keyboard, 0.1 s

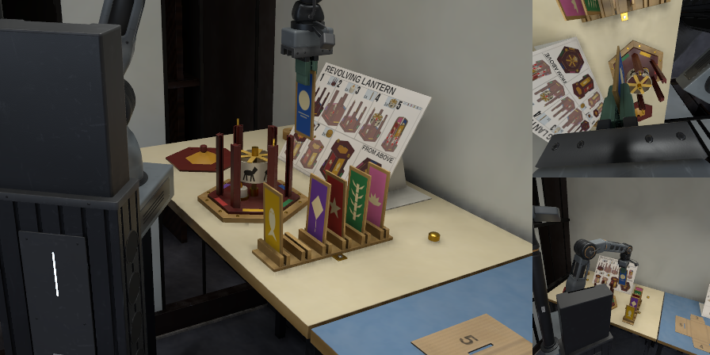R 91 318 1362, 1 100 0, -87 1 -50, 3. Base. Camera 1449, 1 37 93, 100 -2 0

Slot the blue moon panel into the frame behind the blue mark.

> a5 r5 w21 x3
